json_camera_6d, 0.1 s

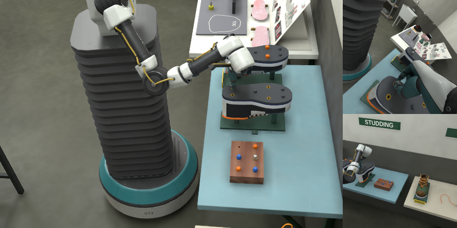R 240 -117 1731, 8 70 71, -1 -71 71, 5, tips 15 33 125, 16 59 126, 7 46 63, -10 43 56, -22 42 51. Base. Camera 1338, -8 -71 -70
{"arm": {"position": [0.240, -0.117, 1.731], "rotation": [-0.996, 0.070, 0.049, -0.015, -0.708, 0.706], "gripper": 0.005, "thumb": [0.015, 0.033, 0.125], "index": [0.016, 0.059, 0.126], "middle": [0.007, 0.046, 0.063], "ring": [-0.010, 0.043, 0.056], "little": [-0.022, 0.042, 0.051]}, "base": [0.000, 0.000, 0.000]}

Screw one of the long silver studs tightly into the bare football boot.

{"arm": {"position": [0.240, -0.115, 1.733], "rotation": [-0.996, 0.070, 0.050, -0.014, -0.707, 0.707], "gripper": 0.000, "thumb": [0.016, 0.045, 0.121], "index": [0.018, 0.045, 0.122], "middle": [0.007, 0.046, 0.062], "ring": [-0.011, 0.042, 0.056], "little": [-0.022, 0.042, 0.050]}, "base": [0.000, 0.000, 0.000]}
